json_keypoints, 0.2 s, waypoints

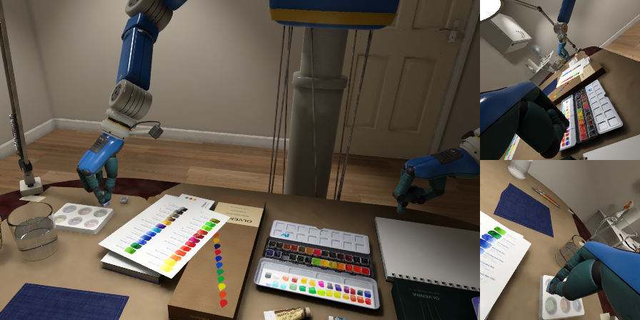R 468 -450 77, 0 0 -100, 87 -50 0, 0, tips 14 39 125, 16 53 126, 6 45 63. L 458 167 141, 7 -25 -97, -26 93 -26, 0, tips 21 -44 80, 18 -48 125, 7 -44 75. Camera 1055 -31 506, -88 -17 -45, -20 98 3
{"right": {"points": [468.2, -450.0, 196.9, 459.3, -444.8, 76.9, 476.6, -454.9, 76.9], "thumb": [14.4, 39.3, 124.9], "index": [16.4, 52.9, 126.0], "middle": [6.3, 44.7, 62.6]}, "left": {"points": [449.9, 197.2, 257.4, 455.6, 176.5, 138.9, 460.7, 157.9, 144.1], "thumb": [21.3, -44.2, 80.2], "index": [17.7, -47.7, 124.5], "middle": [6.5, -43.7, 74.7]}}

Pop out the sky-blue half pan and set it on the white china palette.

{"right": {"points": [466.3, -485.8, 184.8, 458.0, -480.6, 64.8, 475.0, -491.1, 64.8], "thumb": [17.9, 68.2, 111.7], "index": [21.4, 24.7, 112.2], "middle": [6.3, 44.8, 62.6]}, "left": {"points": [449.9, 197.6, 257.1, 455.6, 176.9, 138.6, 460.7, 158.2, 143.8], "thumb": [21.8, -44.6, 80.2], "index": [17.3, -48.2, 124.3], "middle": [6.3, -43.8, 75.0]}}
